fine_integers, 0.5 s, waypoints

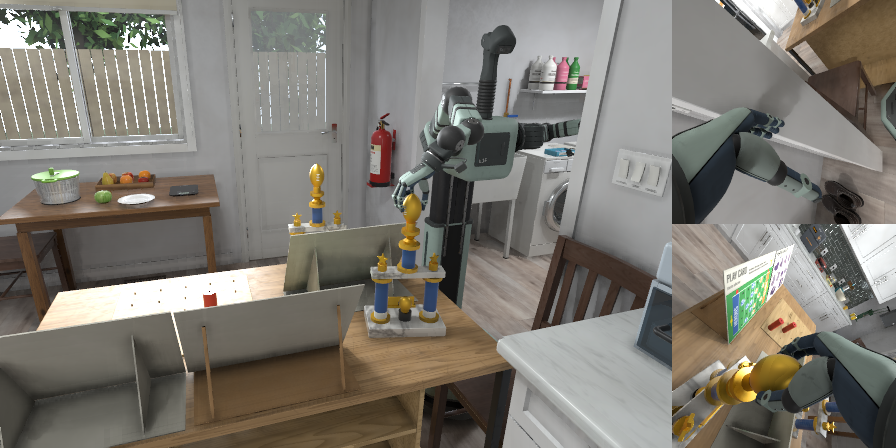R 521 -537 1154, -2 -1 -100, -16 -99 1, 44, tips 13 8 104, 21 65 105, 5 65 105, -8 35 48. L 219 402 1047, 0 1 -100, -77 64 0, 81, tips 13 10 103, 18 -89 104, 3 -90 105, -11 -90 102. Base. Camera 1507 -1069 1507, -89 29 -34, 31 95 1
52110,-53714,115382,31251,-2465,-311,4409,1339,813,10447,2054,6505,10542,500,6457,10538,-816,3468,4774,21859,40169,104731,-13352,28355,102,8060,1262,1031,10331,1773,-8902,10426,337,-8951,10525,-1055,-9012,10209,0,0,0

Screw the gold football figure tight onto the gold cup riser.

52180,-53591,115540,30254,-8101,-239,2914,1575,3601,9863,1889,5219,10311,483,5198,10179,-816,3569,4674,21757,40073,104784,-13348,28347,98,8060,1262,1029,10332,1773,-8900,10427,337,-8949,10526,-1055,-9013,10209,-18,-9,-1
